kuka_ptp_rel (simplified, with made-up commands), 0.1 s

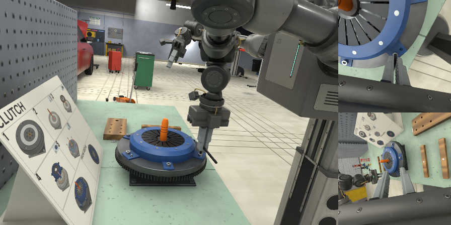R joints 104 71 -97 114 -41 29 -33, 505 -275 319, 23 78 -58, 16 -62 -77, 24. L joints 102 21 -115 133 -66 -6 -54, 377 152 122, 1 -4 -100, -95 -31 0, 5. Torso joints 799. Base. Camera 499 788 406, -2 -96 -29, -99 -2 12

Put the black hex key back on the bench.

L: PTP_REL {A1 0.33, A2 0.01, A3 0.19, A4 0.17, A5 -0.07, A6 0.36, A7 0.20}
L: GRIP(0.0)
